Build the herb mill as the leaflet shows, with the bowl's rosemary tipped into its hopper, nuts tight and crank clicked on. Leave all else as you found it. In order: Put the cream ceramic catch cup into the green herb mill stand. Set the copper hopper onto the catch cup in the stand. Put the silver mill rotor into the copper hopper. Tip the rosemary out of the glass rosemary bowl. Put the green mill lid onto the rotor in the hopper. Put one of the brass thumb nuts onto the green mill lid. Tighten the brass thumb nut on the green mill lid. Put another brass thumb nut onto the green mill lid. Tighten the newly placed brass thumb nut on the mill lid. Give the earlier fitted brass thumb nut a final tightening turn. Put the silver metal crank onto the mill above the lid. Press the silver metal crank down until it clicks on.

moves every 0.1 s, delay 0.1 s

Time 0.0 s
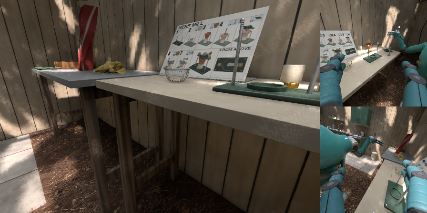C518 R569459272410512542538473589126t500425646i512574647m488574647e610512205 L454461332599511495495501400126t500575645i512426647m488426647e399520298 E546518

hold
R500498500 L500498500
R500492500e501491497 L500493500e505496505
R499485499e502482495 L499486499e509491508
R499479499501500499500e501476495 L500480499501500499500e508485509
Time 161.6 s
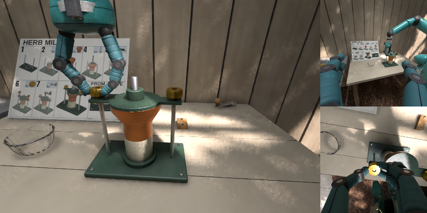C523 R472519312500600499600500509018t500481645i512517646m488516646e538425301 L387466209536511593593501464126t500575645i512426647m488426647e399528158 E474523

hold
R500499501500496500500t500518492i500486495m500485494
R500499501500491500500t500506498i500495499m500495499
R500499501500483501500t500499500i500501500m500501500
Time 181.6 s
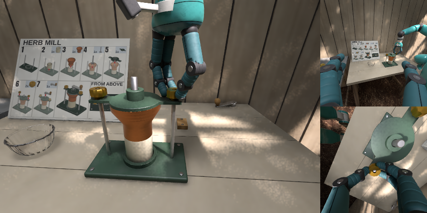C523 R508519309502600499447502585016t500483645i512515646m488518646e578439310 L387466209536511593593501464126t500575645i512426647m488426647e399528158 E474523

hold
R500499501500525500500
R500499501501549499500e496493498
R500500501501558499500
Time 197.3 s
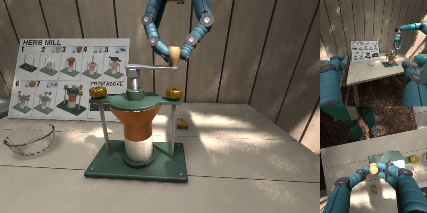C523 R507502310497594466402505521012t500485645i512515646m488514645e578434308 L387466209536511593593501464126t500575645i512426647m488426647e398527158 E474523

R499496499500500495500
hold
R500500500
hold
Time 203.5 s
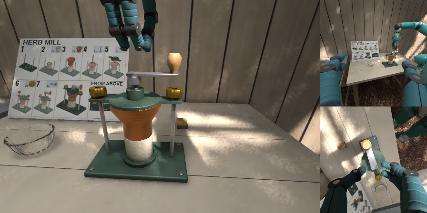C523 R492501310500600497478497402035t500473646i512526646m488526646e567436310 L387466209536511593593501464126t500575645i512426647m488426647e398527158 E474523

R497511500503486500500
R500509500502493500500
R500504500
R500501500500500500500
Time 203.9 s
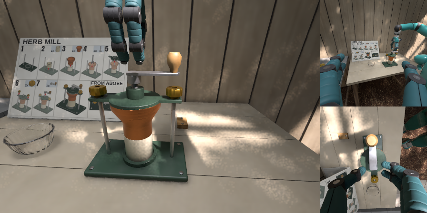C523 R491504310500600501492501400035t500473646i512526646m488526646e566437311 L387466209536511593593501464126t500575645i512426647m488426647e398527158 E474523

hold
hold
hold
R500505500t500501499
R499509501t500508498i500495499m500495499
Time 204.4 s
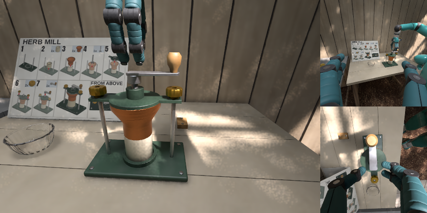C523 R491505310500600501492501400035t500474645i512526646m488526646e565437311 L387466209536511593593501464126t500575645i512426647m488426647e398527158 E474523

R499510501499501500500t500503500i500497500m500498500
R500507501t500506498i500495499m500495499
R500505501t500515495i500488497m500488497
Rt500502500i500499500m500499500
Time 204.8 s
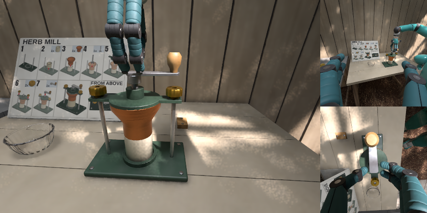C523 R491508311500600500491500400021t500482643i512520645m488520645e565439312 L387466209536511593593501464126t500575645i512426647m488426647e398527158 E474523

R500500500t500507499i500495499m500495499
Rt500490503i500506502m500506502
Rt500499503i500499502m500500502
R500499500t500500503i500499502m500499502
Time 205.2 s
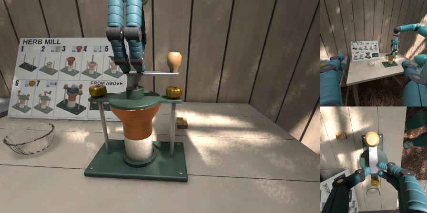C523 R491508311500600500491500400021t500481644i512519646m488520646e565439312 L387466209536511593593501464126t500575645i512426647m488426647e398527158 E474523

Rt500503501
R500499500t500505500i500495500m500495500
Rt500506500i500494500m500495500
Ri500494500m500495500
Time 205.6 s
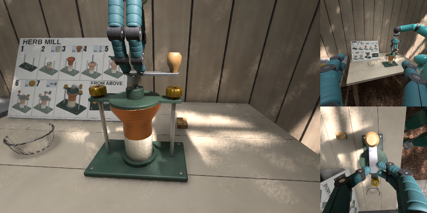C523 R491508311500600500491500400012t500486646i512515647m488515647e565439312 L387466209536511593593501464126t500575645i512426647m488426647e398527158 E474523

Rt500506500i500494500m500495500
R500503500t500506500i500494500m500495500
R500506500t500506500i500494500m500494500
R500509500t500508496i500493497m500494497
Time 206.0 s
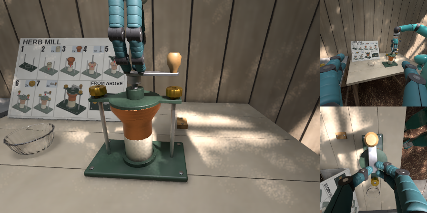C523 R491508311500600500491500400005t500490647i512512648m488513648e565439312 L387466209536511593593501464126t500575645i512426647m488426647e398527158 E474523

R500512500t500521488i500483492m500483492
R501514501t500532477i500474485m500474485
R501515501t500535475i500471484m500471484
hold
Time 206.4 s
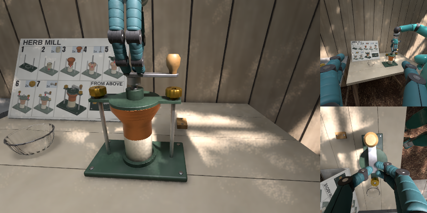C523 R491508311499600500491500400005t500490646i512512647m488512647e565440312 L387466209536511593593501464126t500575645i512426647m488426647e398527158 E474523

hold
hold
R501509501t500535477i500472485m500472485
R501505501t500525484i500480490m500480490
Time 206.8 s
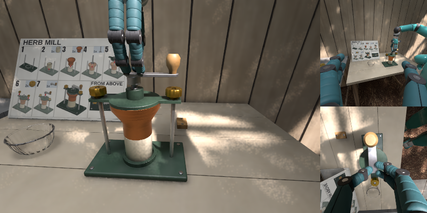C523 R491508311499600500491500400005t500490646i512512647m488512647e565440312 L387466209536511593593501464126t500575645i512426647m488426647e398527158 E474523

R501502501t500505495i500497496m500496496
R501500500t500489499i500509499m500508499
Rt500486500i500511500m500510500
Rt500485501i500512501m500512501
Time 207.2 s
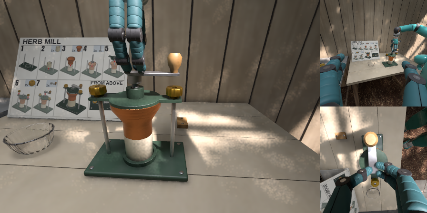C523 R491508311500600500491500400016t500483644i512516646m488517646e565440312 L387465209536511593593501464126t500575645i512426647m488426647e398527158 E474523

Rt500493501i500506501m500506501
hold
Rt500501500m500499500
Rm500499500
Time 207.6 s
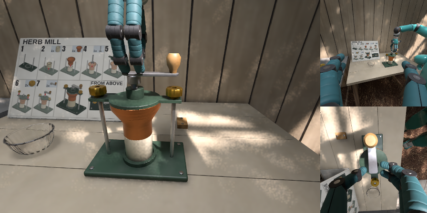C523 R491508311500600500491500400030t500476645i512523646m488523647e565440312 L387465209536511593593501464126t500575645i512426647m488426647e398527158 E474523

R500505500t500501500
R500508500
R500507500e498500500
hold
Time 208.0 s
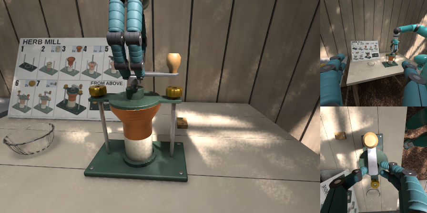C523 R491510311500600500491500400028t500477645i512523646m488522646e565440312 L387466209536511593593501464126t500575645i512426647m488426647e398527158 E474523

hold
hold
Rt500504500i500495500m500495500
hold
Rt500504500i500495500
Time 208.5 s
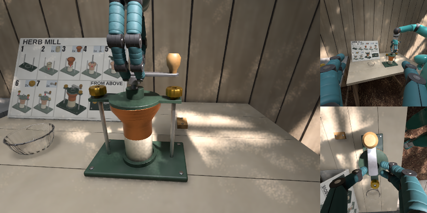C523 R491510311500600500491500400025t500478645i512521647m488520647e565440312 L387466209536511593593501464126t500575645i512426647m488426647e398527158 E474523

Rt500505500i500495500m500495500
Rt500499500i500495500m500499500
Rt500499500i500495500
Rt500508497i500495498m500494498
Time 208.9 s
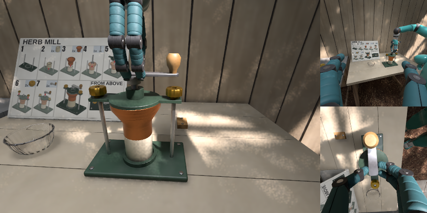C523 R491510311500600500491500400020t500480646i512516647m488518647e565440312 L387466209536511593593501464126t500575645i512426647m488426647e398527158 E474523

Rt500523490i500486494m500484494
Rt500534481i500477488m500475488
Rt500535480i500474487m500472487
R500499500m500472486
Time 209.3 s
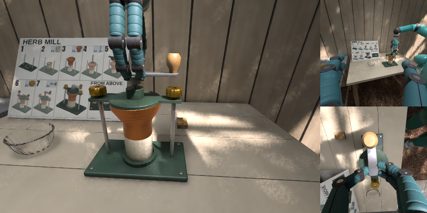C523 R491510311500600500491500400016t500483644i512515646m488517646e565440312 L387466209536511593593501464126t500575645i512426647m488426647e398527158 E474523

R500497500t500533481i500474487
R500494500
R499491500
R499490500
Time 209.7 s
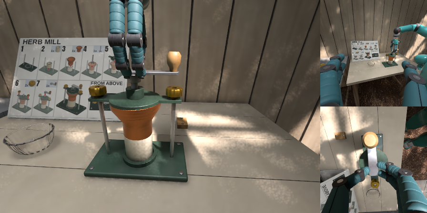C523 R491509311500600500491500400016t500483644i512515646m488517646e565439312 L387466209536511593593501464126t500575645i512426647m488426647e398527158 E474523

R500491500
R500493500
hold
hold
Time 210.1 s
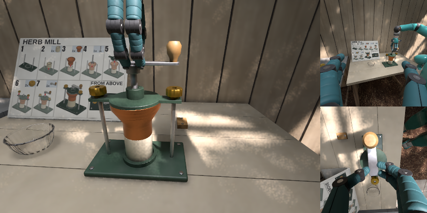C523 R491505311500600500491500400016t500483644i512515646m488517646e565438311 L387466209536511593593501464126t500575645i512426647m488426647e398527158 E474523

hold
hold
R500503500
R500507500
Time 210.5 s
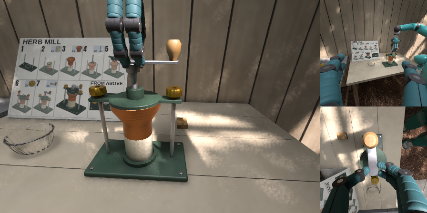C523 R491505311500600500491500400016t500483644i512515646m488517646e565438311 L387466209536511593593501464126t500575645i512426647m488426647e398527158 E474523

R500509500
R500508500
R500507500
R500505500
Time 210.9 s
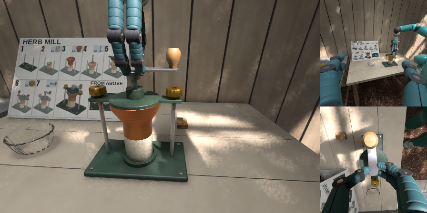C523 R491509311500600500491500400016t500483644i512515646m488517646e565440312 L387466209536511593593501464126t500575645i512426647m488426647e398527158 E474523

R500503500
hold
hold
hold
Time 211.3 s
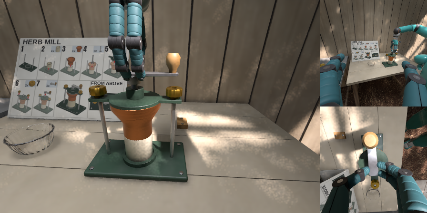C523 R491510311500600500491500400016t500483644i512515646m488517646e565441312 L387466209536511593593501464126t500575645i512426647m488426647e398527158 E474523

Rt500525487i500479490m500478490
Rt500509497i500493498m500492498
Rt500499500i500501500m500501500
Rt500498500i500502500m500502500
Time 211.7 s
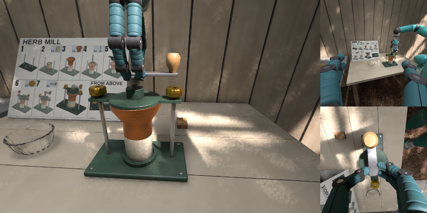C523 R491510311500600500491500400017t500482645i512515646m488517647e565441312 L387466209536511593593501464126t500575645i512426647m488426647e398527158 E474523

Rt500497500i500503500m500503500
Rt500497500i500504500m500504500
Rt500487500i500514500m500512500
Rt500479500i500521500m500520500
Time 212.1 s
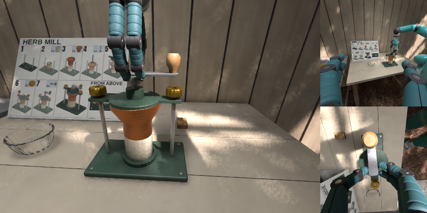C523 R491510311500600500491500400025t500478645i512519647m488521647e565440312 L387466209536511593593501464126t500575645i512426647m488426647e398527158 E474523

Rt500480500i500522500m500521500
hold
hold
hold
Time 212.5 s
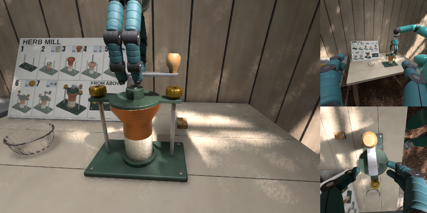C523 R491510311500600500491500400066t500458645i512541647m488541647e565441312 L387466209536511593593501464126t500575645i512426647m488426647e398527158 E474523

hold
hold
R500498500
R500491500
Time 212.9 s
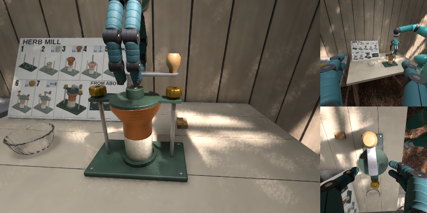C523 R491510311500600500491500400069t500457645i512543647m488543647e565440312 L387466209536511593593501464126t500575645i512426647m488426647e398527158 E474523

R501483500
R503476497502500501500e506486494
R506473492504500503500e512482491
R515473482506500505500
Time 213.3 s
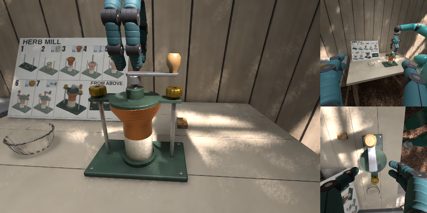C523 R492502310499600502491502400069t500457645i512543647m488543647e568435310 L387466209536511593593501464126t500575645i512426647m488426647e399527158 E474523

R523476474508500507500
R525481471508500507500
R524486473507500506500
R517492480506500505500
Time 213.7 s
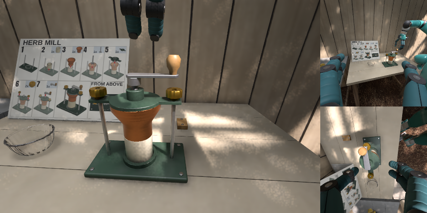C523 R501493299489598514490512401069t500457645i512543647m488543647e582430304 L387466209536511593593501464126t500575645i512426647m488426647e399528158 E474523

R511495487504500503500
R505497494501500501500
hold
R500500500
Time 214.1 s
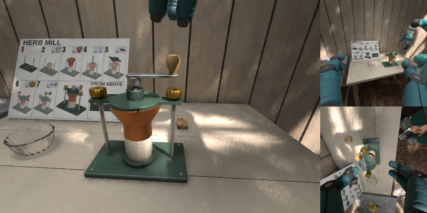C523 R505491294485597519490517402069t500457645i512543647m488543647e586429303 L387466209536511593593501464126t500575645i512426647m488426647e399528158 E474523

hold
hold
hold
hold
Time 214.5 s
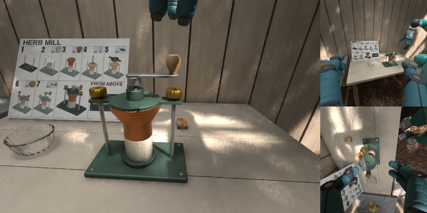C523 R505491294485597518490517402069t500457645i512543647m488543647e586429303 L387466209536511593593501464126t500575645i512426647m488426647e399528158 E474523

hold
hold
hold
hold
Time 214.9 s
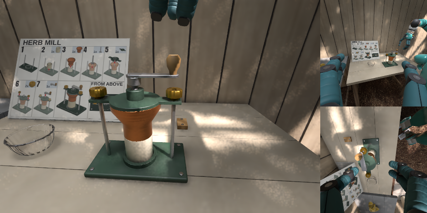C523 R505491294485597518490517402069t500457645i512543647m488543647e586429303 L387466209536511593593501464126t500575645i512426647m488426647e399528158 E474523

hold
hold
hold
hold
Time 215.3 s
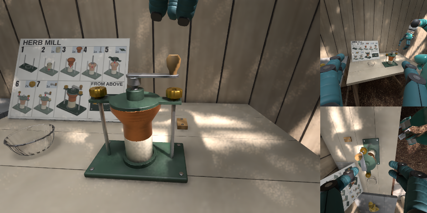C523 R505491294485597518490517402069t500457645i512543647m488543647e586429303 L387466209536511593593501464126t500575645i512426647m488426647e399528158 E474523

hold
hold
hold
hold
